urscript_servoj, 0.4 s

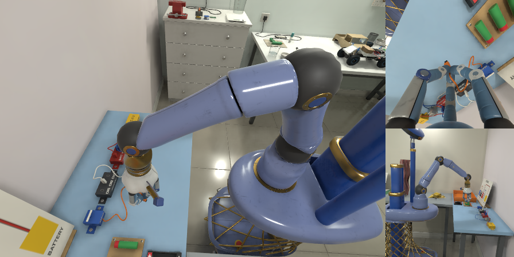R joints -40 28 -31 99 21 52 -12, 522 149 93, 8 6 -100, 97 22 9, 0, tips 0 -6 146, 6 5 145, -7 6 146. Torso joints 448. Base. Camera 389 373 635, -1 -69 -72, -100 -5 6
servoj([-0.7004, 0.4906, -0.5340, 1.7363, 0.3616, 0.9162, -0.2058])
rq_move(255)
set_thumb([0.000, -0.006, 0.146])
set_index([0.006, 0.005, 0.145])
set_middle([-0.007, 0.006, 0.146])
set_torso([0.448])
set_base([0.000, 0.000, 0.0000])

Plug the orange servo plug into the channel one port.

servoj([-0.5590, 0.5163, -0.4323, 1.6264, 0.3667, 0.9850, -0.5530])
set_thumb([0.000, 0.008, 0.136])
set_index([0.004, 0.003, 0.144])
set_middle([-0.001, -0.005, 0.140])
